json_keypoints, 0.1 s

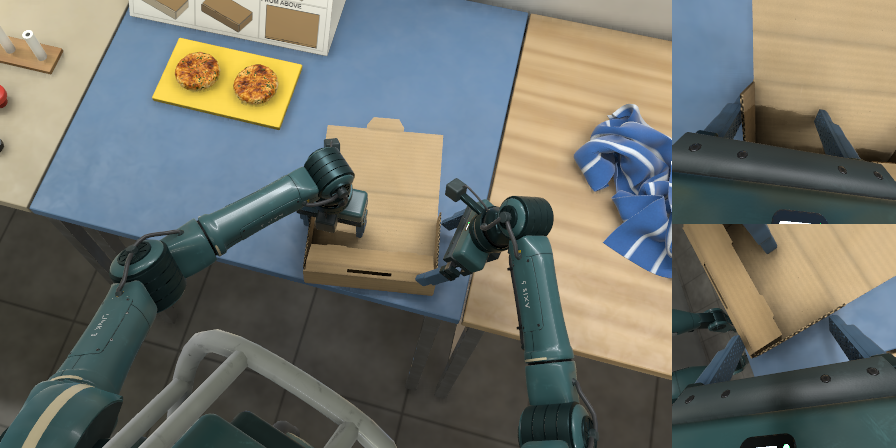R 537 -112 53, -4 52 -85, 98 -16 -15, 108. L 553 73 17, 4 1 -100, 3 -100 -1, 84. Base. Camera 67 -105 1184, 38 14 -91, 28 -96 -3
{"right": {"points": [541.6, -174.8, 155.6, 473.9, -101.9, 62.7, 599.2, -122.9, 43.7]}, "left": {"points": [548.3, 72.5, 137.1, 554.4, 21.4, 16.8, 551.2, 125.4, 17.5]}, "base": [0.0, 0.0, 0.000]}

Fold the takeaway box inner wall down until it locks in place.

{"right": {"points": [539.6, -173.6, 149.1, 473.8, -101.6, 54.4, 598.9, -122.9, 37.7]}, "left": {"points": [540.1, 81.3, 157.7, 548.5, 20.8, 42.0, 539.8, 124.1, 34.1]}}
